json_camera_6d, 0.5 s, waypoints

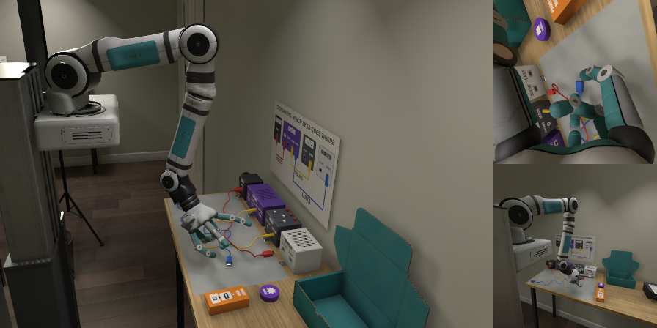R -84 257 1169, 54 84 2, -31 17 94, 98, tips 0 -124 124, 25 -8 147, -12 -17 93, -15 21 147, -111 -36 130. Base. Camera 745, 5 -93 -37
{"arm": {"position": [-0.084, 0.257, 1.169], "rotation": [-0.787, 0.509, -0.348, -0.305, 0.168, 0.937], "gripper": 0.098, "thumb": [0.000, -0.124, 0.124], "index": [0.025, -0.008, 0.147], "middle": [-0.012, -0.017, 0.093], "ring": [-0.015, 0.021, 0.147], "little": [-0.111, -0.036, 0.130]}, "base": [0.000, 0.000, 0.000]}

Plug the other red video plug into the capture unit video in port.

{"arm": {"position": [-0.018, 0.231, 1.188], "rotation": [-0.384, 0.685, -0.619, -0.647, 0.278, 0.710], "gripper": 0.098, "thumb": [0.000, -0.125, 0.123], "index": [0.025, -0.008, 0.147], "middle": [-0.012, -0.017, 0.093], "ring": [-0.015, 0.020, 0.147], "little": [-0.112, -0.036, 0.129]}, "base": [0.000, 0.000, 0.000]}
